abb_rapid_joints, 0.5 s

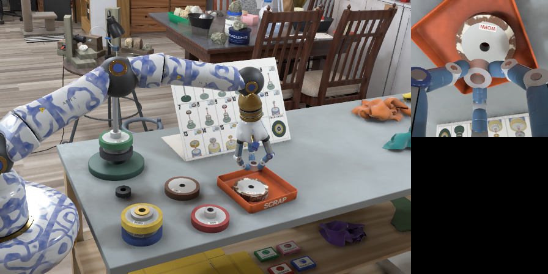R joints 138 -64 126 49 52 75 -147, 671 262 99, 15 9 -98, -86 50 -8, 24, tips 0 -21 146, 16 10 145, -17 10 145. Torso joints 533. Base. Camera 477 -881 732, 4 90 -44, 100 -2 6
MoveAbsJ [138.0,-64.5,125.9,48.7,52.2,74.7,-146.7], vmax, fine, tool0;
g_MoveTo 23.9;
Set_thumb [0.0,-21.3,146.0];
Set_index [16.3,10.1,145.4];
Set_middle [-16.6,10.0,145.5];
Set_torso [532.9];
Set_base [0.0,0.0,0.0];

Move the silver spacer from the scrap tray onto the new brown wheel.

MoveAbsJ [130.4,-57.0,123.5,61.8,50.4,72.7,-149.7], vmax, fine, tool0;
g_MoveTo 9.0;
Set_thumb [0.0,-1.7,136.3];
Set_index [-4.8,-3.9,132.4];
Set_middle [4.4,-3.0,132.5];
Set_base [0.0,0.1,0.0];
